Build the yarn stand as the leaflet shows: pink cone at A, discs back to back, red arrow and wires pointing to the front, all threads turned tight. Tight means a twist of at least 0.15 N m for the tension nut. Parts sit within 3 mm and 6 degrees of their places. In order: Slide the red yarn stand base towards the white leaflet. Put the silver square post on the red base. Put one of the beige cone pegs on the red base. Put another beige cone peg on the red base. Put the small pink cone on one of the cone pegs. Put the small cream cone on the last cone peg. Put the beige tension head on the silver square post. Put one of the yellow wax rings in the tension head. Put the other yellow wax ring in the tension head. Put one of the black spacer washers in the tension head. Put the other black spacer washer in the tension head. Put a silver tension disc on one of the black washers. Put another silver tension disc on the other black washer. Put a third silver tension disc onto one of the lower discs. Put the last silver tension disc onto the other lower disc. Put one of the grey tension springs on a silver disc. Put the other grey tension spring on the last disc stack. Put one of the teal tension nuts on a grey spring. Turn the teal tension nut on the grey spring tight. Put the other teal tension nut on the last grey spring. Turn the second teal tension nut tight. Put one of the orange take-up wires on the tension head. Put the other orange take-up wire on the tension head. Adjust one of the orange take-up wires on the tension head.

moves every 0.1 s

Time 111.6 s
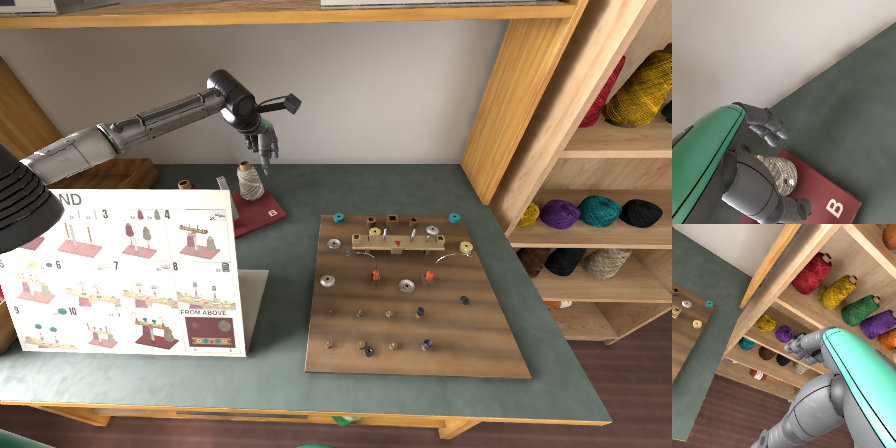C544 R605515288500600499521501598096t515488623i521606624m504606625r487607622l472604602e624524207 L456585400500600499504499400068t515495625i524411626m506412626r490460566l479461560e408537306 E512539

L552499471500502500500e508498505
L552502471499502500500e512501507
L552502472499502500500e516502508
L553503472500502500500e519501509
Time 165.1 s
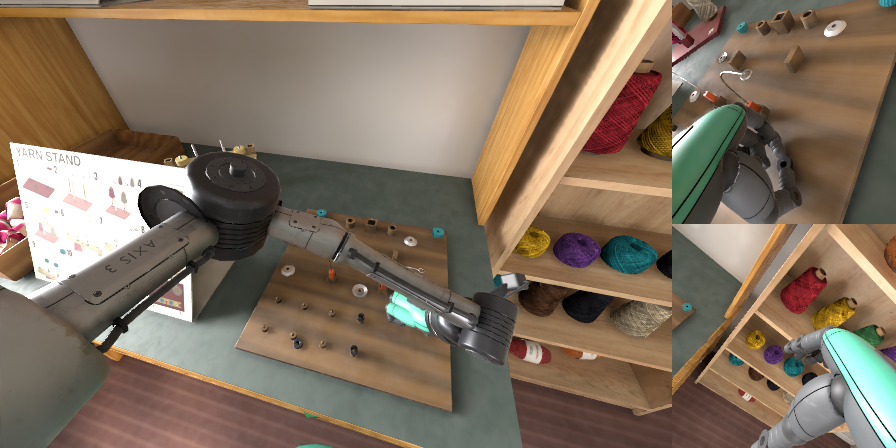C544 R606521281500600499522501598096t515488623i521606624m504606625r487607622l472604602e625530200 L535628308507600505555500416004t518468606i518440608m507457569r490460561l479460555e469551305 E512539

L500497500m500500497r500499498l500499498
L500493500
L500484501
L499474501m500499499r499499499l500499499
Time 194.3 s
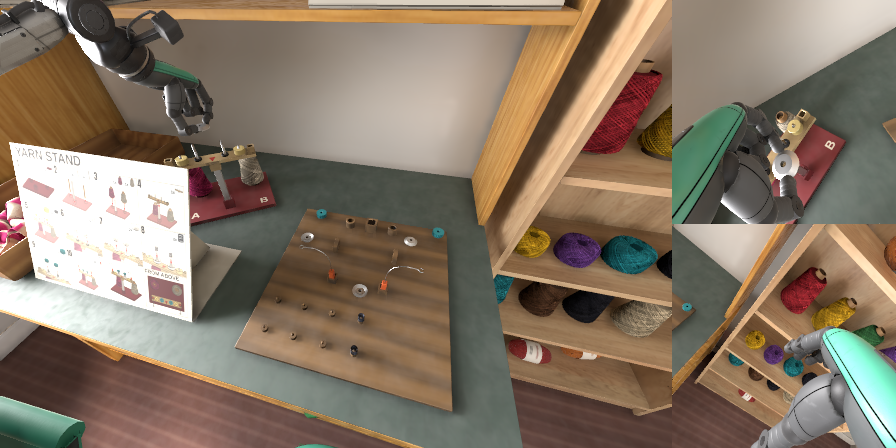C544 R606521281500600499522501598096t515488623i521606624m504606625r487607622l472604602e625530200 L432560377508600498485499401015t517475607i518434608m507456567r490458559l479459554e386532281 E512539

L462510537501490500500m500499498r500500499l500500499e511498514
L465519533501492501500t500497498r500500498
L472525526501495501500
L481533518i501505498m500500499
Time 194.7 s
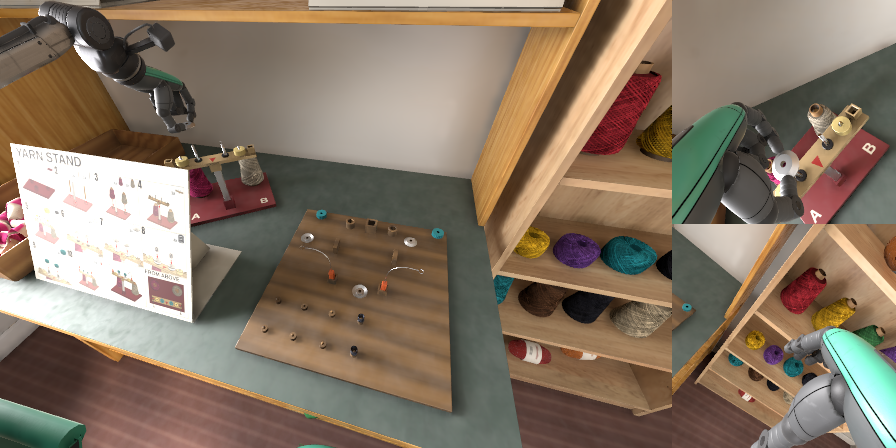C544 R606521281500600500522500598096t515488623i521606624m504606625r487607622l472604602e625531201 L418566390509600498496499400015t517475607i517434608m507455565r490458558l478459553e390532286 E512539

L489530511501499501500
L494525505
L498515502t500498498
Lt500499499i501504499m500500501
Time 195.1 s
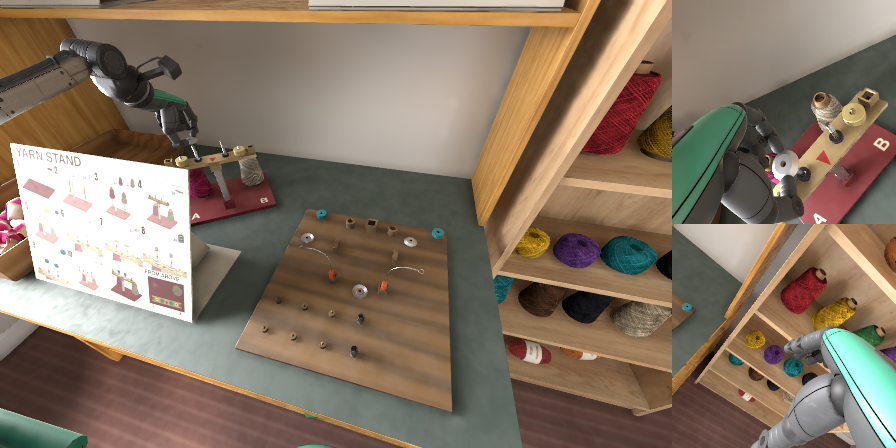C544 R606521281500600499522501598096t515488623i521606624m504606625r487607622l472604602e625531201 L415576393508600499497499400015t517475607i517433608m507456565r490458558l478459553e391535287 E512539

Lm500500502r500500501l501500501
Lr500500502
Li500504498m500500502l501500502
hold
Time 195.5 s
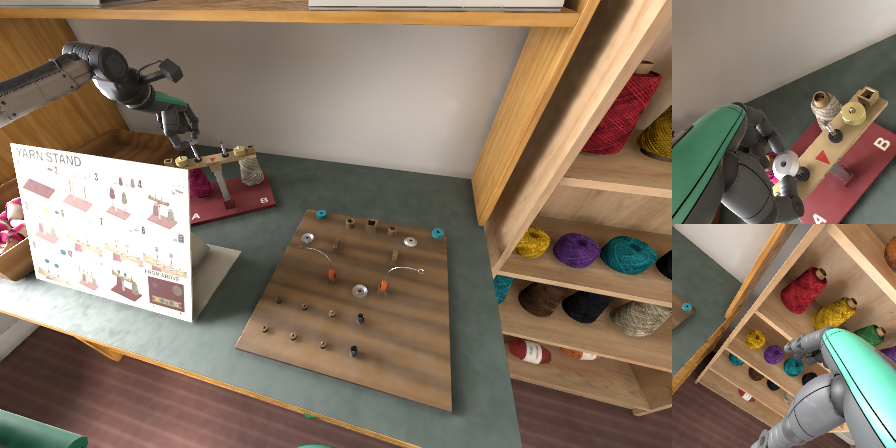C544 R606521281500600499522501598096t515488623i521606624m504606625r487607622l472604602e625531201 L415577394508600499497500400015t517475607i518434608m507456567r490458559l479459554e391535287 E512539

L500500500
L500501500
L500502500
L500503500
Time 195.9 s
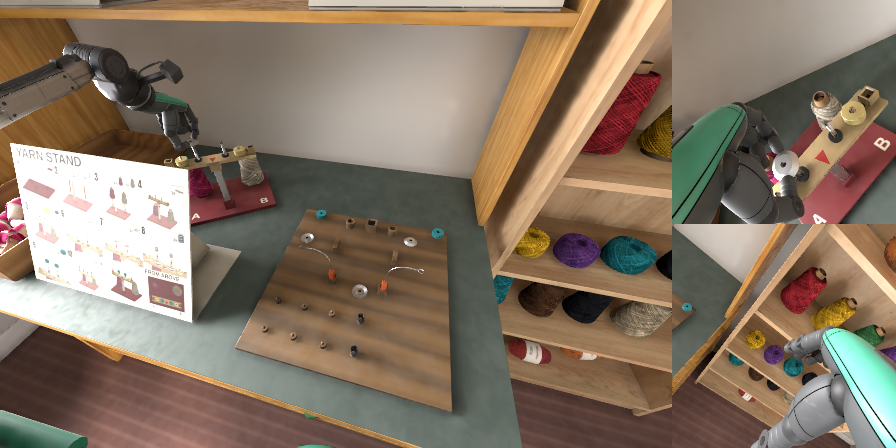C544 R606521281500600499522501598096t515488623i521606624m504606625r487607622l472604602e625531201 L415577394508600499497500400015t517475607i517434608m507456567r490458560l479459555e391536287 E512539

L500503500
L500503499
L500503499
L499503500
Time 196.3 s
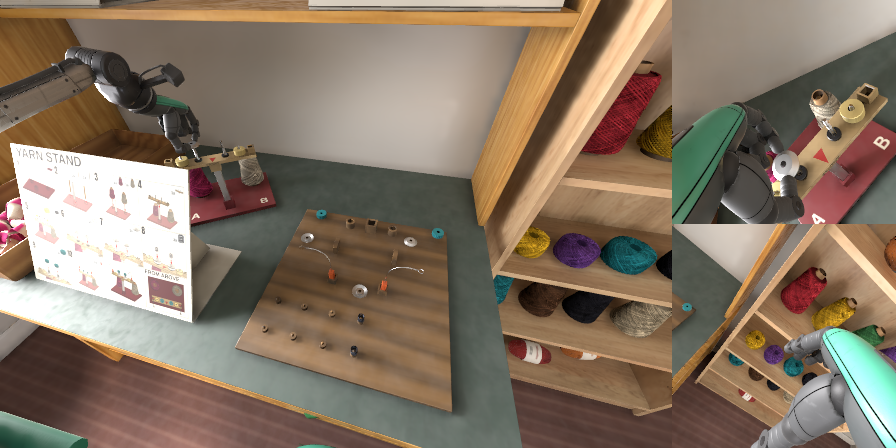C544 R606521281500600499522501598096t515488623i521606624m504606625r487607622l472604602e625531201 L415578393508600499497500400015t517475607i517434608m507456567r490458560l479459555e391536287 E512539

L500504500
L500505500
L500506500
L499506500
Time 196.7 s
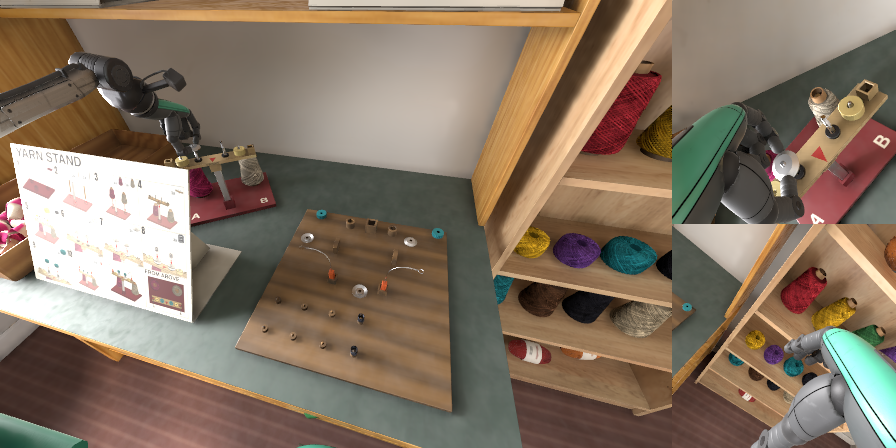C544 R606521281500600499522501598096t515488623i521606624m504606625r487607622l472604602e625531201 L415580394508600499497500400015t517475607i517434608m507456567r490458560l479459555e391537287 E512539

L500506500500500499500
L500506499500500498500
L500505500
L500506500500500499500
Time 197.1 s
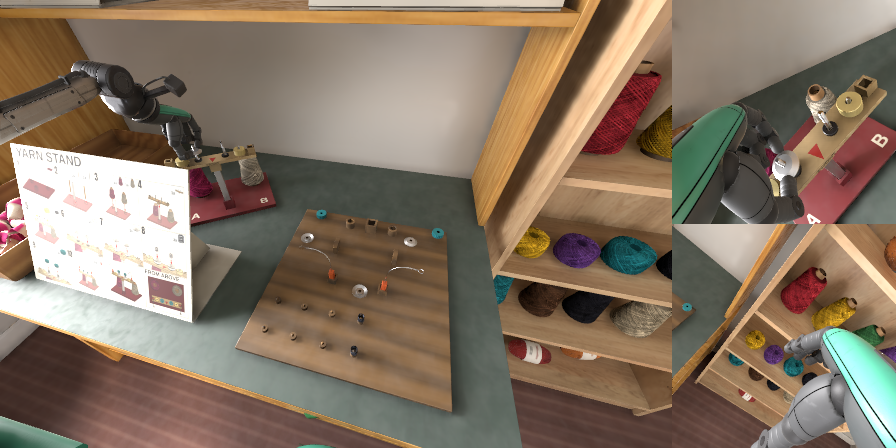C544 R606521281500600499522501598096t515488623i521606624m504606625r487607622l472604602e625531201 L415583393510600499497499400015t517475607i517434608m507456567r490458560l479459555e391537287 E512539

L500506500500500499500
L499506500500500498500
L499505500
L500506500
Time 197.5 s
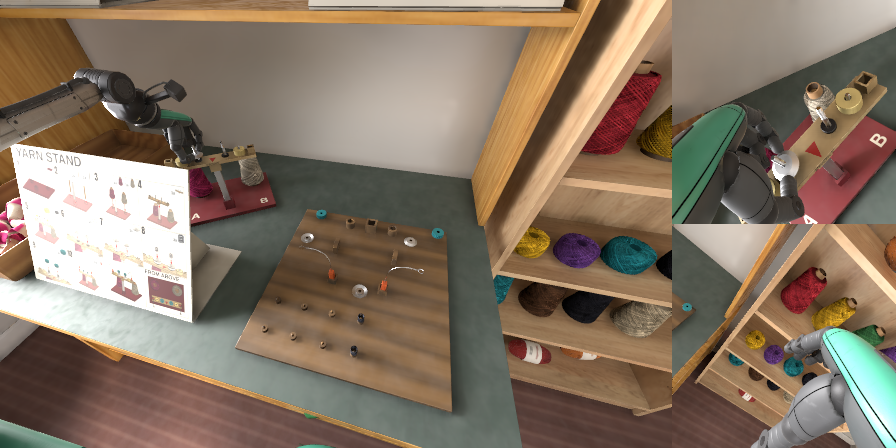C544 R606521281500600499522501598096t515488623i521606624m504606625r487607622l472604602e625531201 L415585394512599499497500400015t517475607i517434608m507456567r490458560l479459555e391538287 E512539

L500506499500500499500
L500506499500500498500
hold
hold
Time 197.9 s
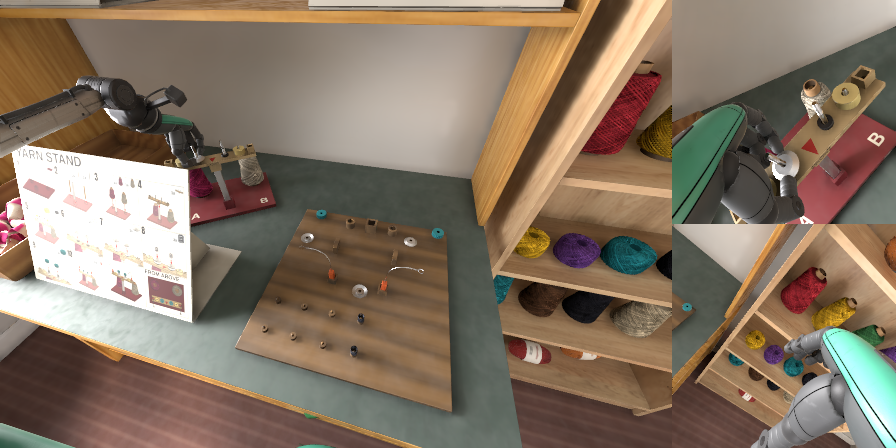C544 R606521281500600499522501598096t515488623i521606624m504606625r487607622l472604602e625531201 L415587393513599499497500400015t517475607i517434608m507456567r490458560l479459555e390539286 E512539

hold
Li500503499
Lt500499500i500501500
Lt500501500i500499500
Lt500502500i500498500
Lt500503500i500497500
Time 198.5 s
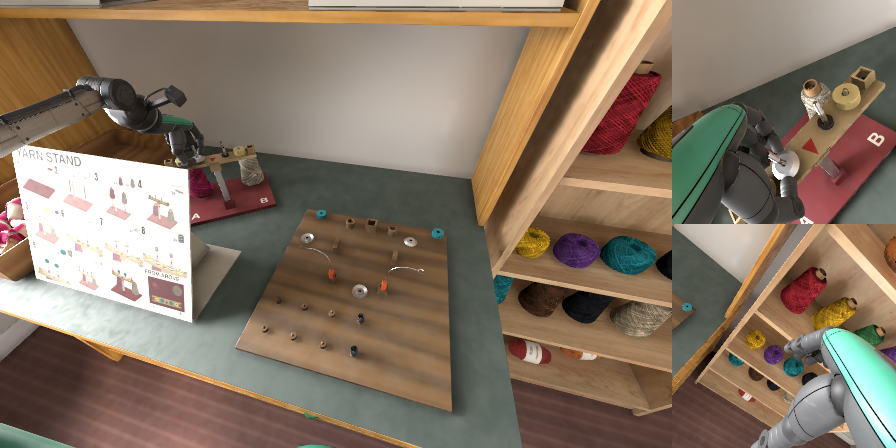C544 R606521281500600499522501598096t515488623i521606624m504606625r487607622l472604602e625531201 L415587393514599499497500400017t517476607i517432608m507456567r490458560l479459555e390539286 E512539

Lt499505500i499494500m500500502r500501502l500501501
Lt499505500i499493500m500501504r500500502l500501503
Lm500501505r500500502l500501504
Lt500501499i500497499m500500504r500500502l500501503
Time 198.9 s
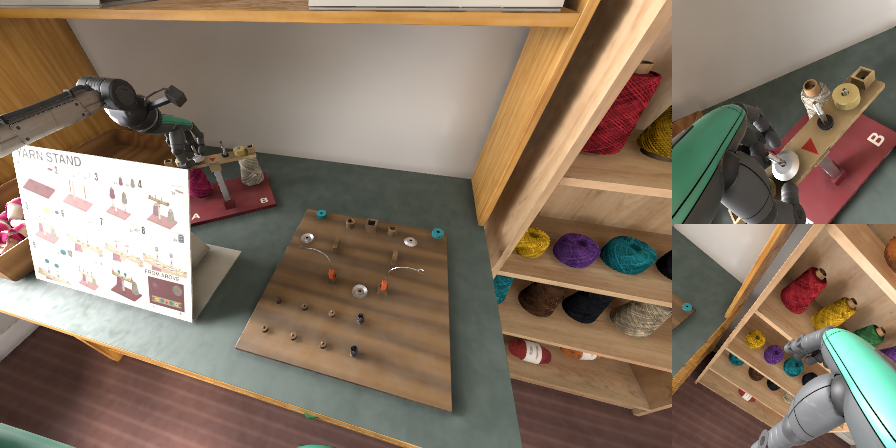C544 R606521281500600499522501598096t515488623i521606624m504606625r487607622l472604602e625531201 L415587393514599499497500400025t516482607i516425608m507457572r490458562l479461558e390539286 E512539

Lr500500502l500500502
L500498500m500500502r500500502
L500493500i500501500r500500502
L501485500r500501501
L505475499r500501501e500490500
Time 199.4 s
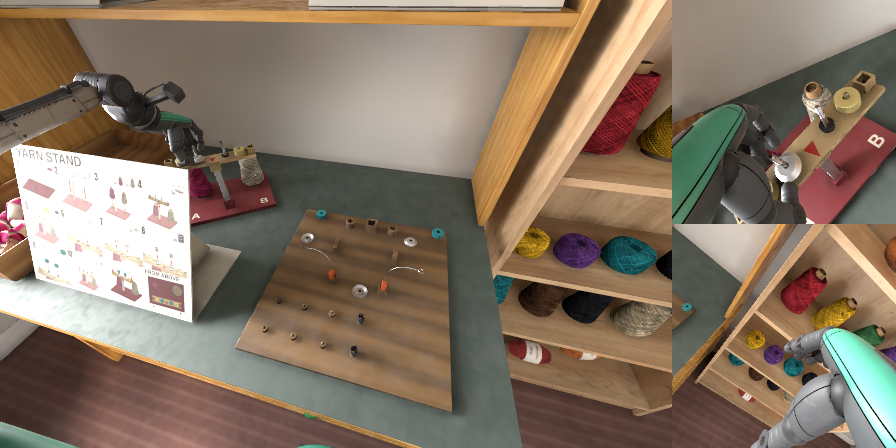C544 R606521281500600499522501598096t515488623i521606624m504606625r487607622l472604602e625531201 L415586393514599499497500400025t516481606i516425607m507457574r490458565l478461559e390538286 E512539

L510468498r500501501
L518469495500501500500
L528475492500502500500
L539484490500505501500
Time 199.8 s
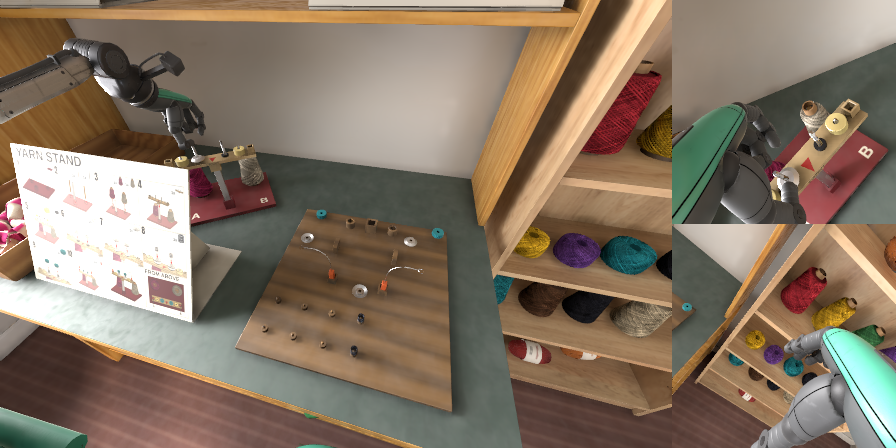C544 R606521281500600499522501598096t515488623i521606624m504606625r487607622l472604602e625531201 L422574392514599499496500400025t516481606i516426607m507457574r490460566l478461559e390535287 E512539

L548491488500508501500
L554500487500511500500
L556507486500512500500e505499505
L556512486500514500500
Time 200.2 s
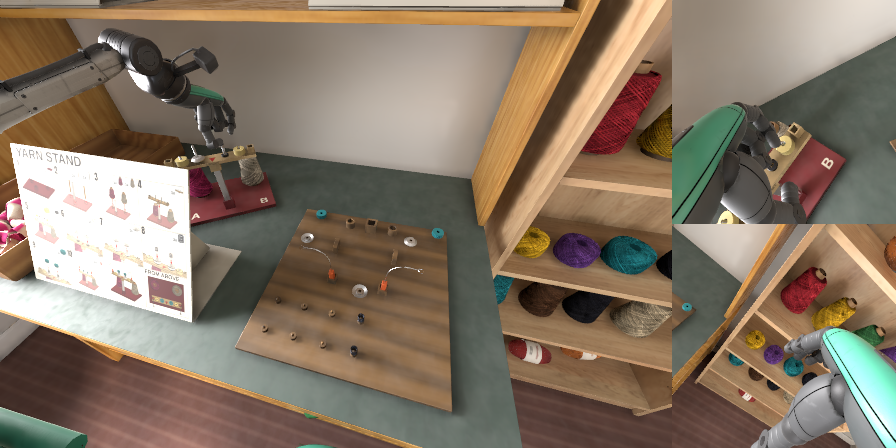C544 R606521281500600499522501598096t515488623i521606624m504606625r487607622l472604602e625531200 L439572387513599498485500401025t516481606i516426607m507457574r490460566l478461559e392534288 E512539

L555514486500515500500
L554517486500516500500
L553519486501517500500
L553520487501518501500
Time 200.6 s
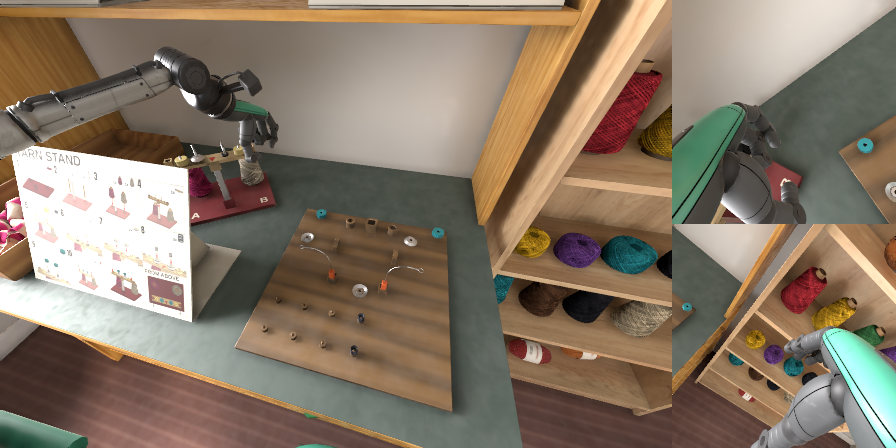C544 R606521281500600499522501598096t515488623i521606624m504606625r487607622l472604602e625530200 L464579380511599496462501408025t516481606i516426607m507457574r490460566l478461559e397536293 E512539

L553521487501518501500e518505515
Re500501501 L552522487500518500500e521505516
L551523487500519500500e522507515
L551523487501519500500
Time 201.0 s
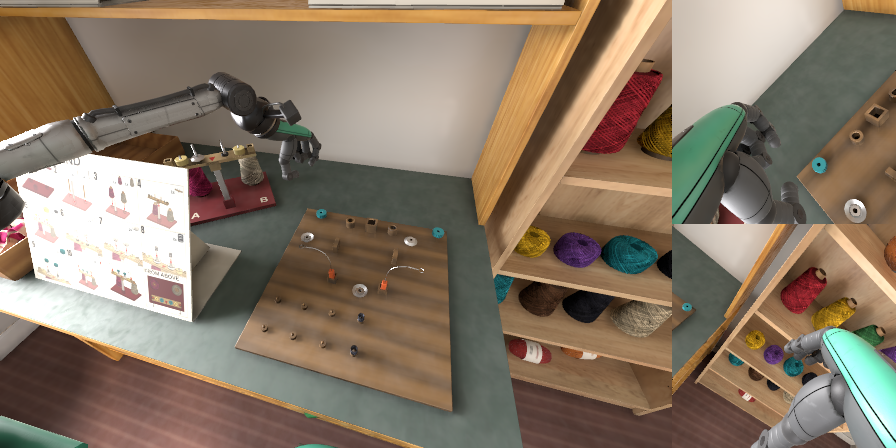C544 R606521281500600500522500598096t515488623i521606624m504606625r487607622l472604602e625530200 L484587375509599494440501420025t516481606i516426607m507457574r490460566l478461559e405538299 E512539

L552525486501518501500
L551524487501517501500
L551525487501517500500
L550526487501516500500e534512513
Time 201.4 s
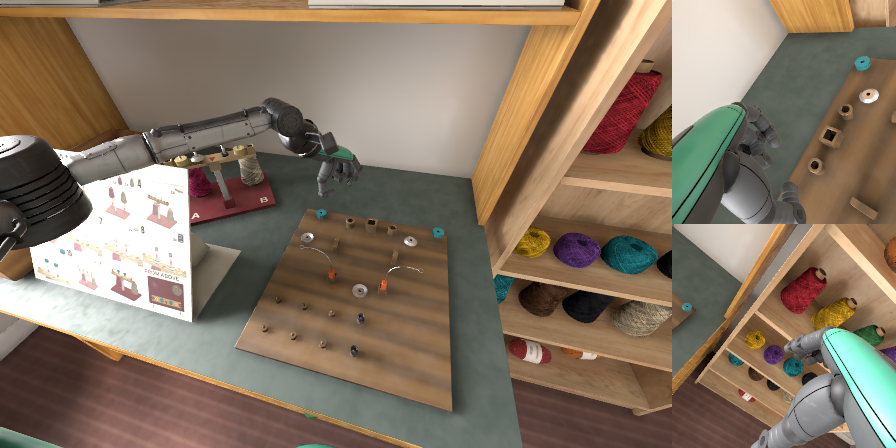C544 R606521281500600499522501598096t515488623i521606624m504606625r487607622l472604602e625530200 L502596370506600493424500435025t516481606i516426607m507457574r490460566l478461559e417544305 E512539

L550527487500514500500e537512511
L549527487501513500500e538513509
L549528487501512500500e541515507
L548529487501510500500
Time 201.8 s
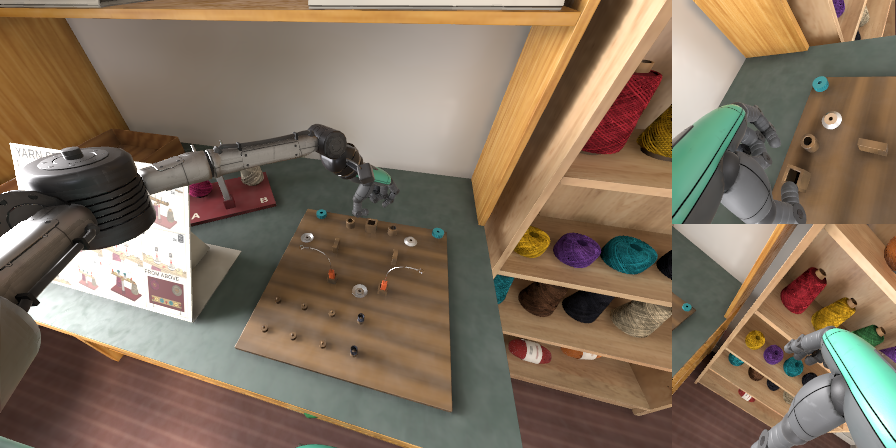C544 R606521281500600500522500598096t515488623i521606624m504606625r487607622l472604602e625530200 L522607364504600492412500452025t516481606i516426607m507457574r490460566l478461559e433549308 E512539

L547529488500507500500
L543529489500504500500
L537527490501502500500
L525521494
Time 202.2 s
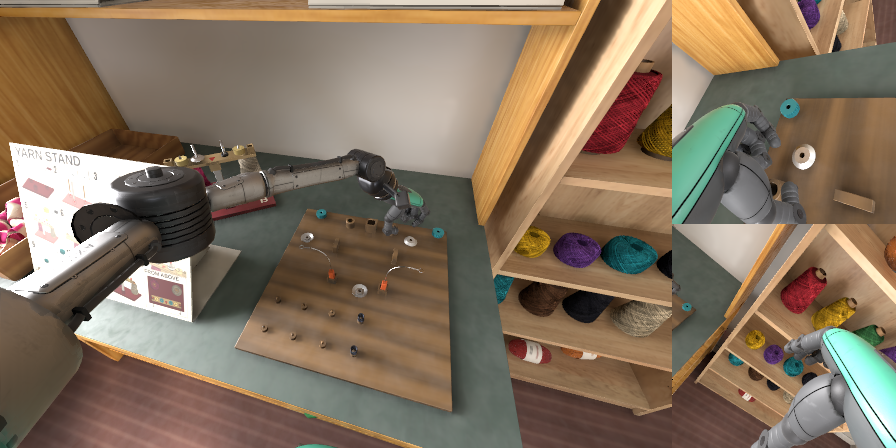C544 R606521281500600499522501598096t515488623i521606624m504606625r487607622l472604602e624530200 L542620359503600492408500461025t516481606i516426607m507457574r490460566l478461559e449556308 E512539

L513515497
L504508499
hold
hold
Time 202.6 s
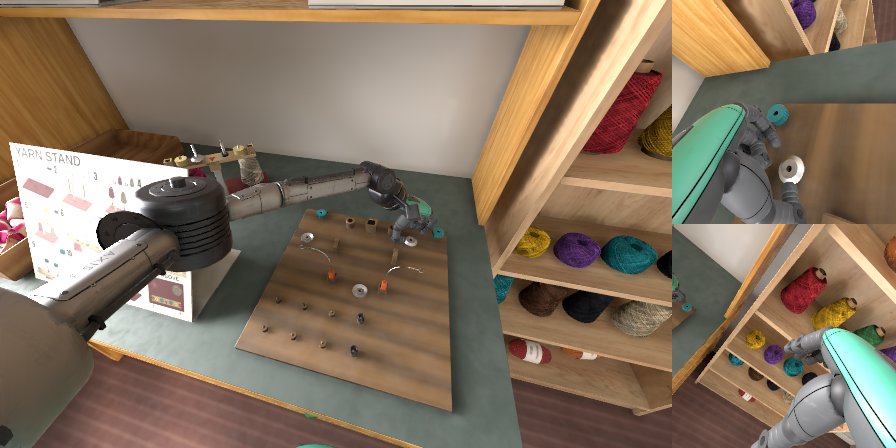C544 R606521281500600499522501598096t515488623i521606624m504606625r487607622l472604602e624530200 L545624358503600493408500460025t516481606i516426607m507457574r490460566l478461559e453558307 E512539

hold
L500500500
L499503500
L498506500499500500500
L498508500
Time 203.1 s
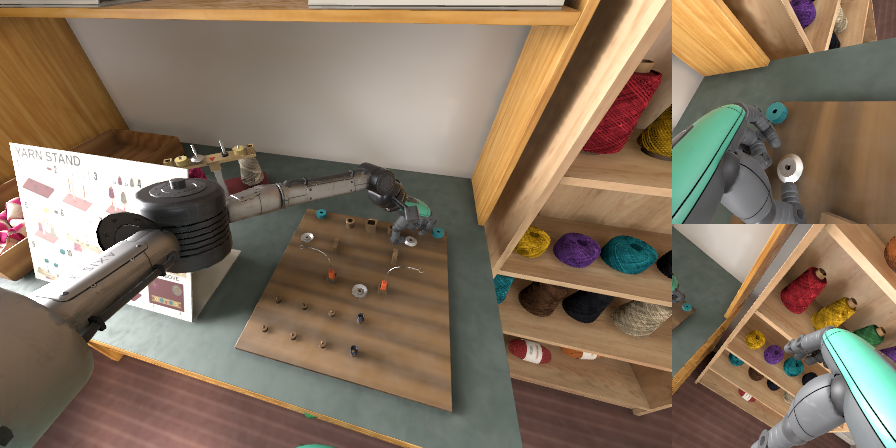C544 R606521281500600499522501598096t515488623i521606624m504606625r487607622l472604602e624530200 L545625358504600493408500460025t516481606i516426607m507457574r490460566l478461559e453559307 E512539

L500508500
L500506500
hold
hold
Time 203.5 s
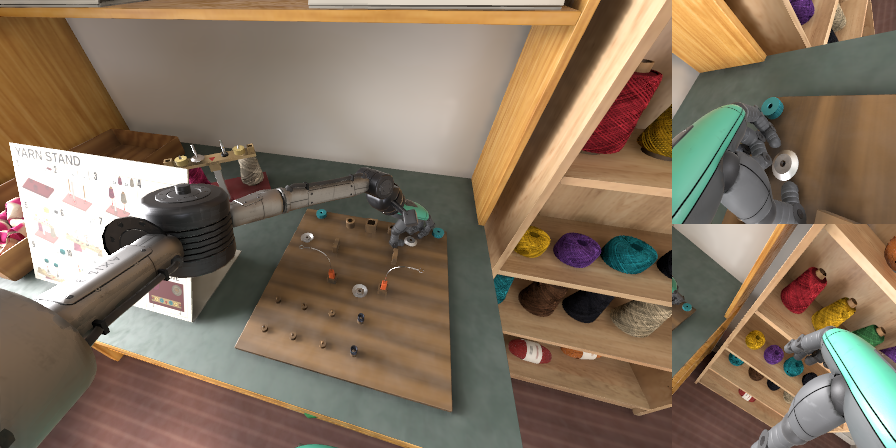C544 R606521281500600499522501598096t515488623i521606624m504606625r487607622l472604602e624530200 L545628358504600492408500460025t516481606i516426607m507457574r490460566l478461559e454560306 E512539

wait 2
L500500500
L500501500
hold
L500501500t500498500i500503500
Lt501496500i501505500
L500501499
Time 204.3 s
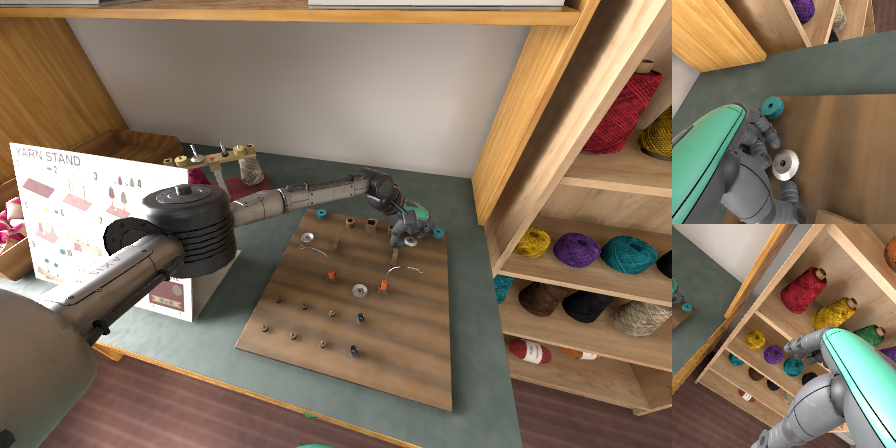C544 R606521281500600499522501598096t515488623i521606624m504606625r487607622l472604602e625530200 L545628358504600492408500460022t516480606i517428607m507457574r490460566l478461559e454560306 E512539

Lt501497500i501505500
Li500504500
L500501500t500498500i500504500
Lt500496500i500504500
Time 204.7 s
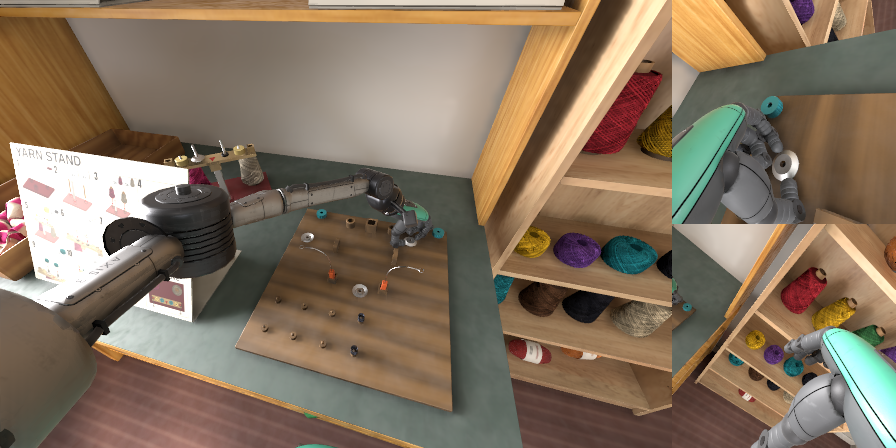C544 R606521281500600499522501598096t515488623i521606624m504606625r487607622l472604602e625530200 L545628358503600492408500460017t517478606i517433607m507457574r490460566l478461559e454560306 E512539

Lt500495500i500504500
Li501504501
Lt500498499i500502499m500500499
Lt501496498i501504498m500500497r500500497l501500498
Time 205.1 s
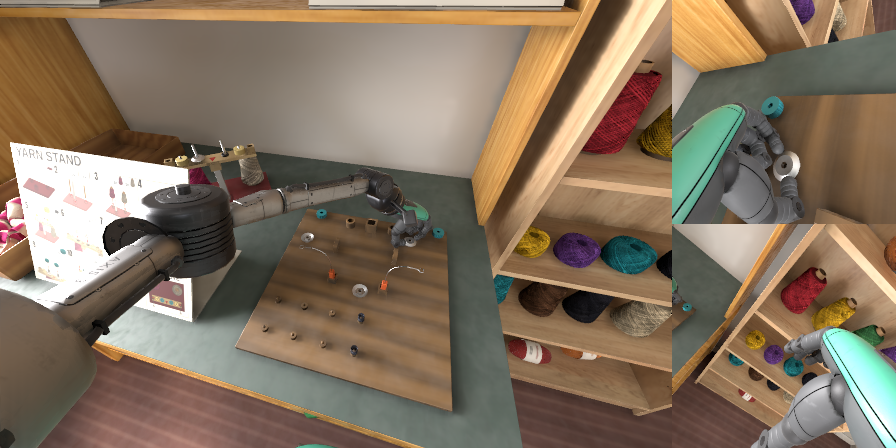C544 R606521281500600499522501598096t515488623i521606624m504606625r487607622l472604602e625530200 L545628358504600492408500460015t517476607i518435608m507457574r490460566l478461559e454560306 E512539

Lt500497498
L501501500m500500497r500500497l501500497
Lm500500497r500500497
Lm500500497l500500498
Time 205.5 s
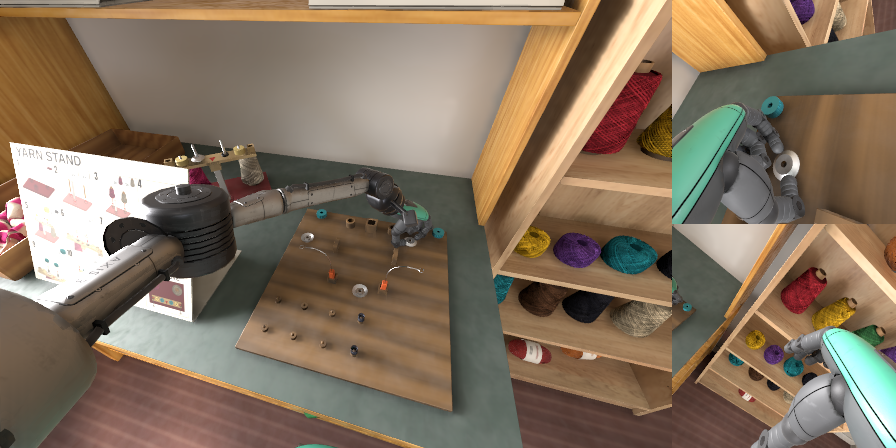C544 R606521281500600499522501598096t515488623i521606624m504606625r487607622l472604602e625530200 L545628358504600492408500460015t517475607i518434608m507456570r490460562l479460556e454560306 E512539

Lm500500497r500500497l500500498
hold
Lm500500497r500499497l500499498
L500498500
L500494500
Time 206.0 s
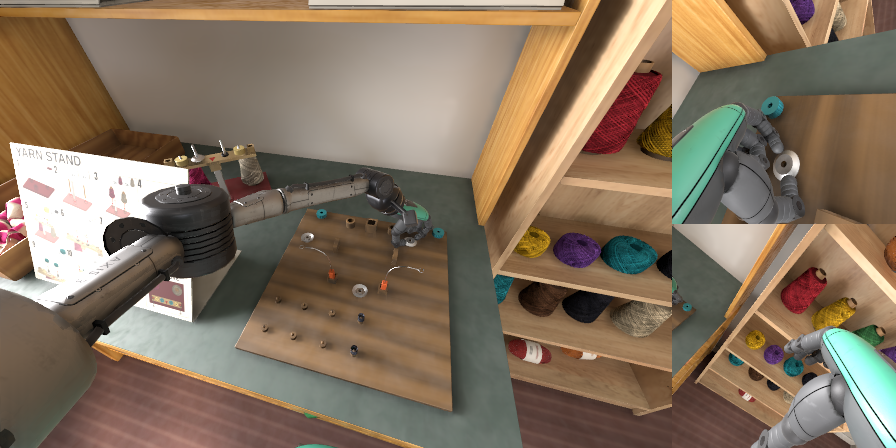C544 R606521281500600499522501598096t515488623i521606624m504606625r487607622l472604602e625530200 L545628358503600492408500460015t517475607i518434608m507456566r490459558l478460553e454560306 E512539

L496487502m500499498r500499499l500499499
L489481504
L476475507500498500500
L463472511500495500500
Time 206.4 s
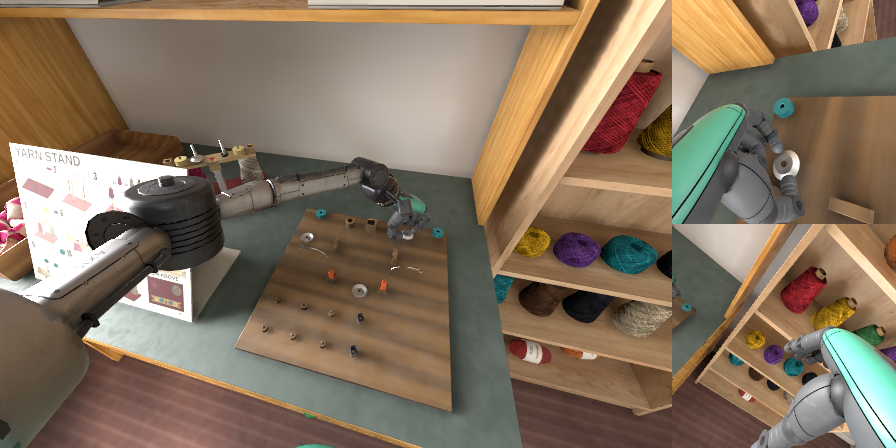C544 R606521281500600499522501598096t515488623i521606624m504606625r487607622l472604602e624530200 L540622359504600492408500460015t517475607i518434608m507455564r490458558l478459552e448557308 E512539

L454470515500491500500
L450472517499487500500e456481500
L450472517499483500500
L449474517499479500500
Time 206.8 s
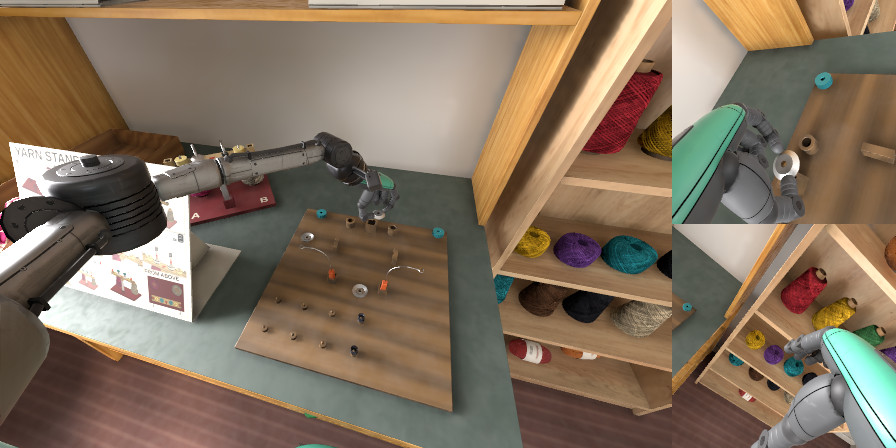C544 R606521281500600499522501598096t515488623i521606624m504606625r487607622l472604602e625530200 L524611365505600493415500448015t517475607i518434608m507455564r490458558l478459552e431550308 E512539

L449475516500477500500
L448476516500475501500
L449476516500474501500e469483490
L450477517499473500500e474484490
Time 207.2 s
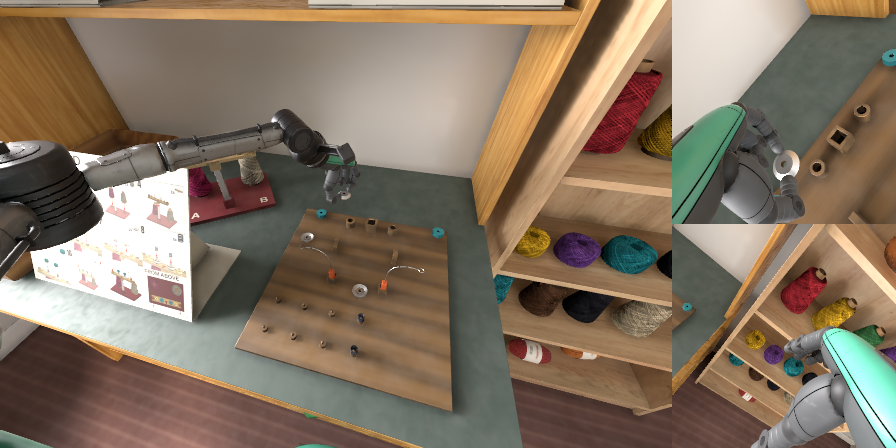C544 R606521281500600499522501598096t515488623i521606624m504606625r487607622l472604602e624530200 L501600373507600495440500420015t517475607i518434608m507455564r490458558l478459552e416544304 E512539

L451478516499473500500e477486490
L452479516499473500500e480488490
L451479516500473501500
L450479516500473501500
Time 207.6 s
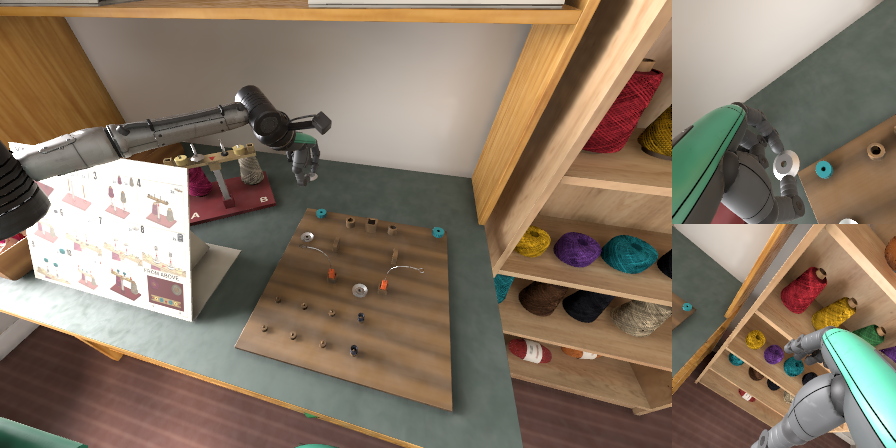C544 R606521281500600499522501598096t515488623i521606624m504606625r487607622l472604602e624529199 L482592380509600497473500404015t517475607i518434608m507455564r490458558l478459552e407539300 E512539

L449479516500473500500
L448479517500474500500
L447479518500476500500
L447480518499479501500e494490495
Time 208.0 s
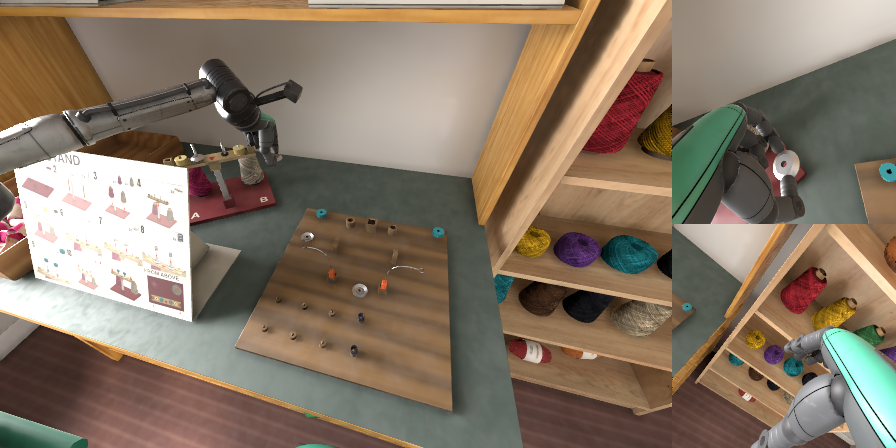C544 R606521281500600499522501598096t515488623i521606624m504606625r487607622l472604602e624529199 L464584386509600501505500400015t517475607i518434608m507455564r490458558l478459552e402536297 E512539

L446481518499481501500e495490495
L447481518500484501500e496492496
L450485516500489500500e496496497
L455490514e495498496
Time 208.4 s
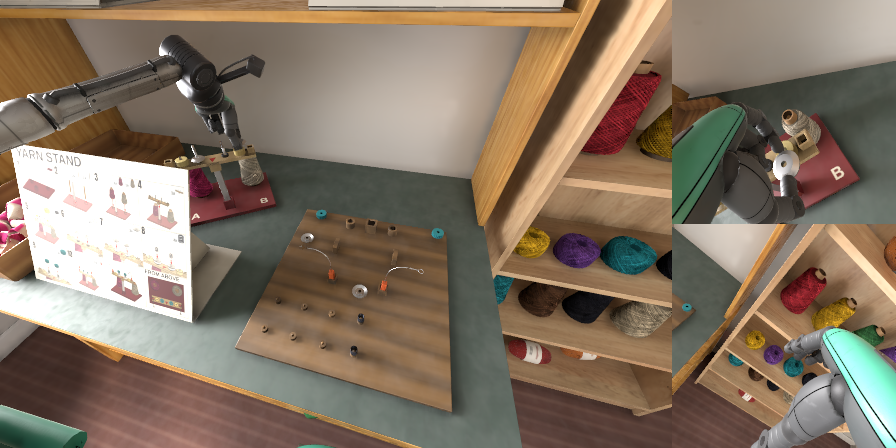C544 R606521281500600500522500598096t515488623i521606624m504606625r487607622l472604602e625531201 L440577395509600502531499405015t517475607i518434608m507455564r490458558l478459552e401534296 E512539

L465495511
L478501507500500501500
L490502504
hold
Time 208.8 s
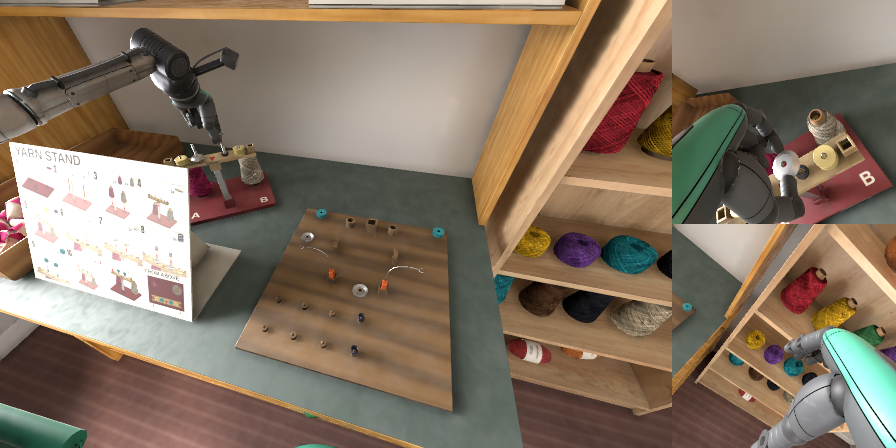C544 R606521281500600499522501598096t515488623i521606624m504606625r487607622l472604602e625530200 L430576398508600502532499405015t517475607i518434608m507455564r490458558l478459552e400533295 E512539

hold
hold
hold
hold
L499500500501500500500
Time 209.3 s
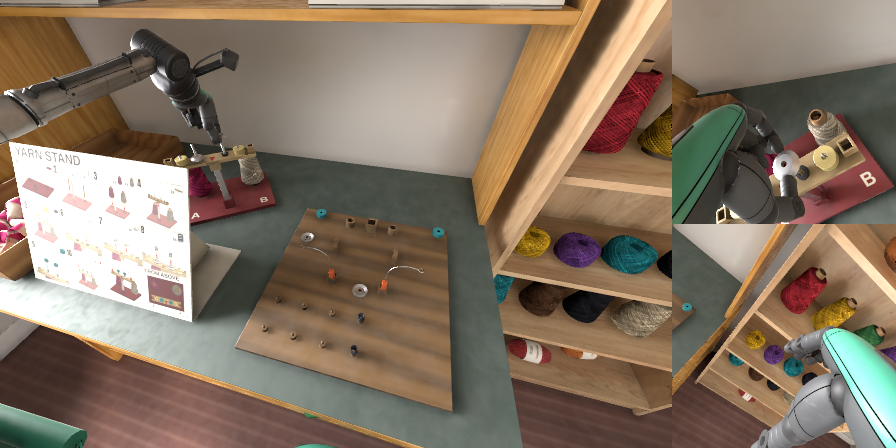C544 R606521281500600499522501598096t515488623i521606624m504606625r487607622l472604602e624530200 L430576398508600502532499405015t517475607i518434608m507455564r490458558l478459552e400533295 E512539

L499501501
L499503501
L500504500
L500504500
